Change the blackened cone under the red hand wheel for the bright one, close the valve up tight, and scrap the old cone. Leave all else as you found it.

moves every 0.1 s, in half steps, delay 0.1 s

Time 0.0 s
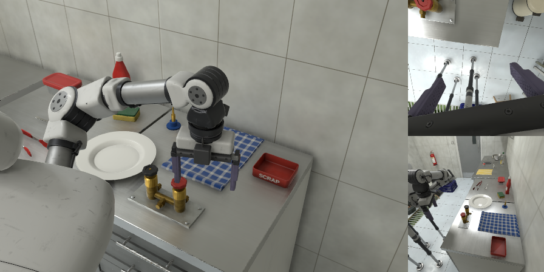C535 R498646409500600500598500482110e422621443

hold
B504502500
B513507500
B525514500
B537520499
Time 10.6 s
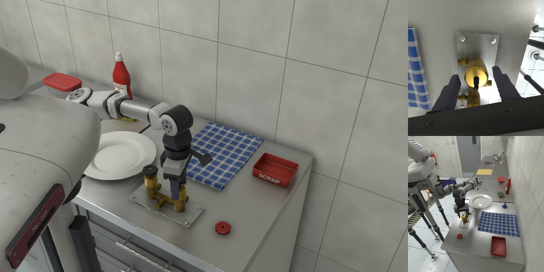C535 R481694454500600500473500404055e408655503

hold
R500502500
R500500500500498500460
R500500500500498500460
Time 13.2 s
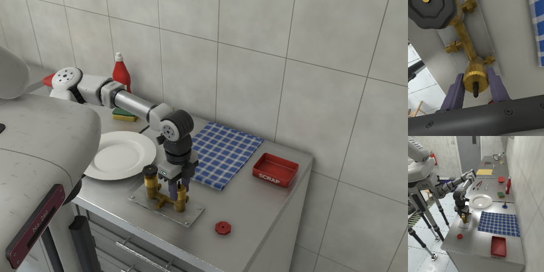C535 R481697454500600500556500583036e403635499

R499496502500396500500e498496499
R499496502500396500500e499502502
R497496500500396500500e500502500
R497496500500396500500e500508503
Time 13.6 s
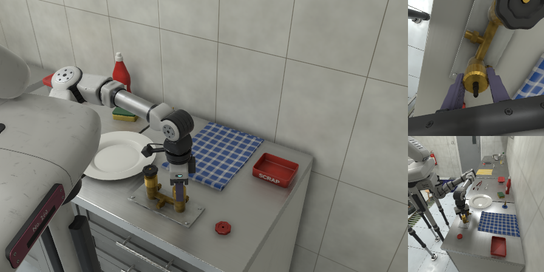C535 R481697454500600500484500599036e403635499

R498496499500396500500e498496499
R498496499500398500500e499504502
R498496499500398500500e497500500
R498496499500398500500e499502502
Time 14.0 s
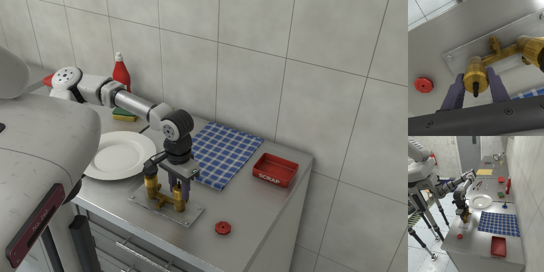C535 R481697454500600500420500560036e403636499

R498496499500396500500e500500500
R498496499500404500500
R498496499500440500500
R498496499500478500500
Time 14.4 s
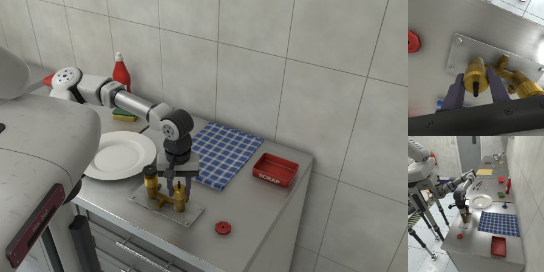C535 R481696454500600500401500490036e403635498

hold
hold
R500500500500500500500
hold
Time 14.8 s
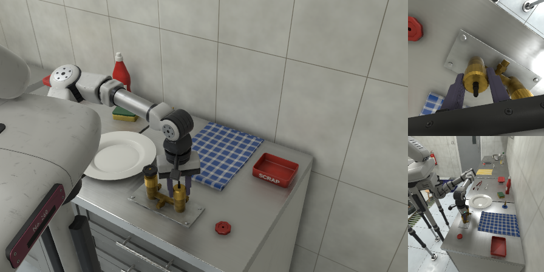C535 R481696454500600500402500479036e402633498

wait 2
R498498499500502500511
R500496497500508500500
R500496497500522500500
R500496497500540500500
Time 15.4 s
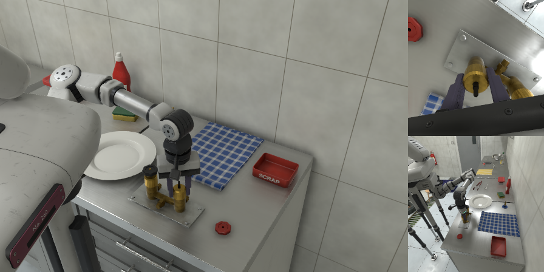C535 R481696454500600500402500481036e402633498

R500496497500566500500
R502500501500590500500
R502502501500602500500
R500500500500602500500e508542512
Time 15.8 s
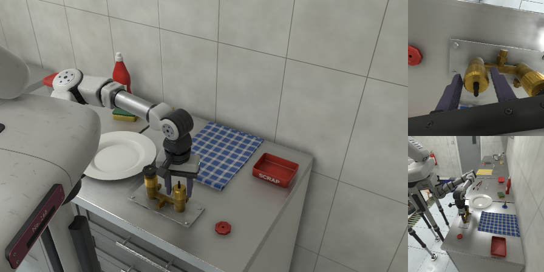C535 R481696453500600500404500527047e404638500

R500500500500602500500
R500500500500604500500
R500500500500604500500
R500500500500602500500e509540508
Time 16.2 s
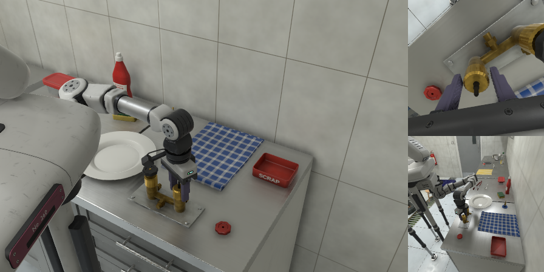C535 R481696454500600500449500586047e405647502

R500502500500602500500e503514503
R500502500500604500500e497496500
R499500502501604498500
R500500500500602500500e502506501
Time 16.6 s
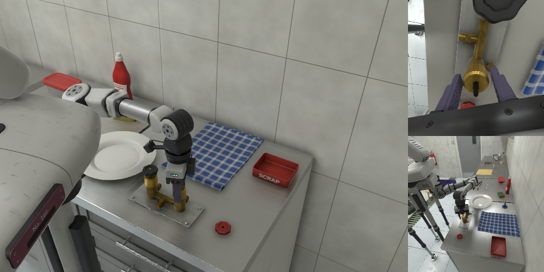C535 R481696453500600500523500597047e406650502

R500500500500602500500e498494499
R500500500500604500500
R500500500500604500500e500500500
R500500500500602500500e498492499
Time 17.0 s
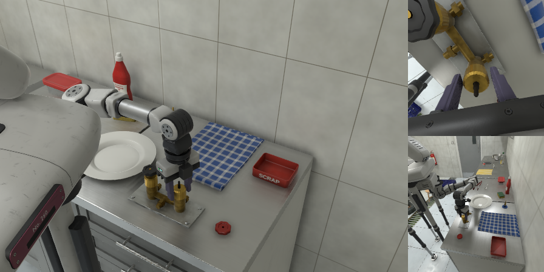C535 R481696454500600500584500554047e406652503

R500500500500602500500
R500500500500604500500e502506501
R500502500500604500500e498492499
R500500500500602500500
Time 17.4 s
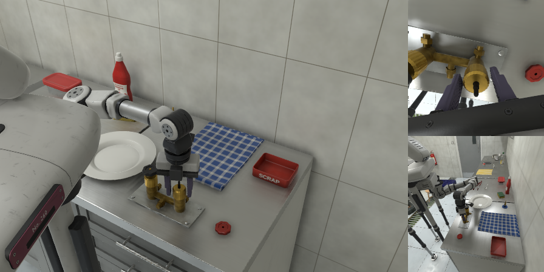C535 R481696453500600500598500481047e407652503

R500500500500602500500e499502502
R500500500500604500500e497494500
R500500500500604500500
R500500500500604500500e499502502
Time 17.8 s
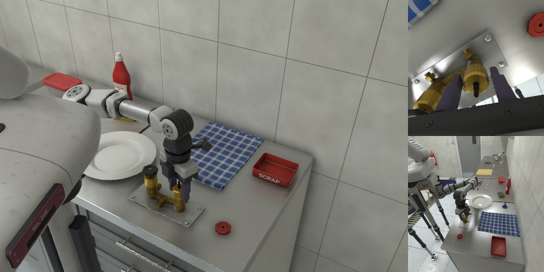C535 R481696454500600500558500418047e406651503

R500502500500602500500e496488499
R500500500501596498460
R500500500500568500460
R500500500500532500460
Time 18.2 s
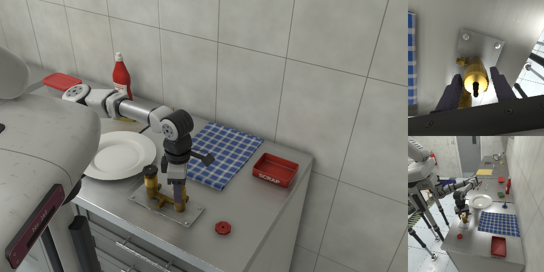C535 R481696453500600500487500401047e407652503

R500500500500488500460
R500498500500450500490
R500498500500420500490
R500498500500404500490
